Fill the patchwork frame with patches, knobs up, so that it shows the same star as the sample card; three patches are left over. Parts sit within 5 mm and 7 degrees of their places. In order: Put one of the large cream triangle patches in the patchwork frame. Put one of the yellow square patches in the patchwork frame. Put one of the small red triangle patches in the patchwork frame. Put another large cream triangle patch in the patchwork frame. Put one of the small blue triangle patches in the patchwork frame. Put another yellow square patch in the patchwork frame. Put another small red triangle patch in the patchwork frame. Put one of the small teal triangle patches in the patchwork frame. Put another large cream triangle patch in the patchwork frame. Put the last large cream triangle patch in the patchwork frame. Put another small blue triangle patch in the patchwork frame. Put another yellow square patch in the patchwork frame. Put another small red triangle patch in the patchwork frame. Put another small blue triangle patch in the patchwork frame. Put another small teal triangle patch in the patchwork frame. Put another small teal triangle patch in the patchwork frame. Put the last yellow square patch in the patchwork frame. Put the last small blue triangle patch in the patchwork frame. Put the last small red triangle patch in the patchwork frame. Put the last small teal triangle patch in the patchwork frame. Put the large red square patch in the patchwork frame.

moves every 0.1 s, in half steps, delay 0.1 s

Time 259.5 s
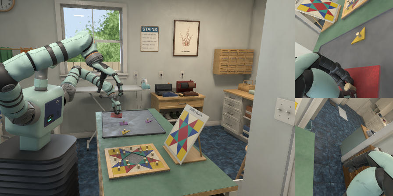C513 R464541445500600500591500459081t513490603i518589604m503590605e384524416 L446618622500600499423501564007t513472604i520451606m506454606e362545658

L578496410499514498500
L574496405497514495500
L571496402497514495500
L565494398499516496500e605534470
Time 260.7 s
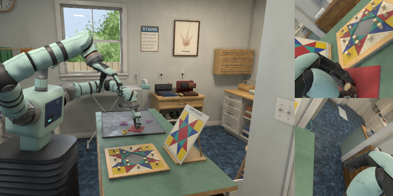C513 R464541445500600500591500459081t513490603i518589604m503590605e384524416 L485618553502600494450506586007t513472604i520451606m506454606e426566634

L512498381499516498500e555516406
L506498381497516497500e544516409
L500496381497514497500
L495496382497514497500
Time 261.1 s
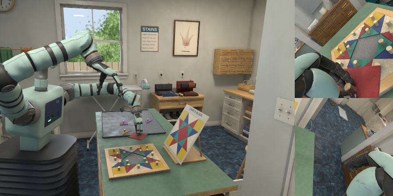C513 R464541444500600500591500459081t513490603i518589604m503590605e384524416 L488618526502600492460508591007t513472604i520451606m506454606e437568614

L491500383497514497500
L487514388497514497500
L484528399499512498500
L486530427499508498500
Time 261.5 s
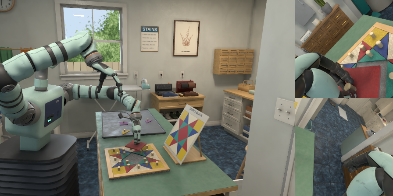C513 R464541444500600500591500459081t513490603i518589604m503590605e384524415 L486620504501600491469509595007t513472604i520451606m506454606e442572592

L492522458
L494510484499502498500
L496502499
hold
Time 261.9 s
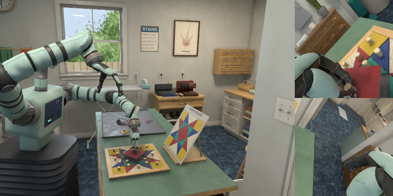C513 R464541444500600501591500459081t513490603i518589604m503590605e384524416 L485625492501600491473510596007t513472604i520451606m506454606e442577582

hold
hold
hold
hold
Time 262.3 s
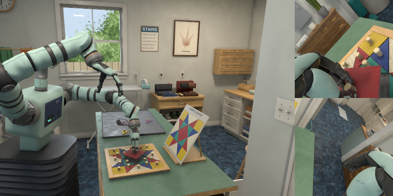C513 R464541444500600500591500459081t513490603i518589604m503590605e384524415 L485625492502600490473510596007t513472604i520451606m506454606e442577582

L498496506
hold
hold
hold
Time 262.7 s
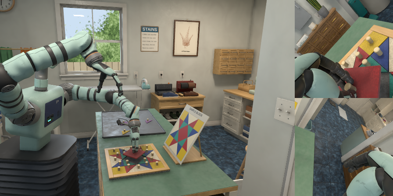C513 R464541444500600500591500459081t513490603i518589604m503590605e384524415 L485625492502600490473510596007t513472604i520451606m506454606e442577582

L496514501501498498500e500502494
L496530499501496498500
L498528501501496498500
L497520503
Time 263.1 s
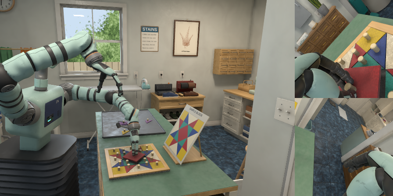C513 R464541444500600500591500459081t513490603i518589604m503590605e384524415 L485630492503600491472510595007t513472604i520451606m506454606e442577581

L498510501
L498504501
L497500503
hold
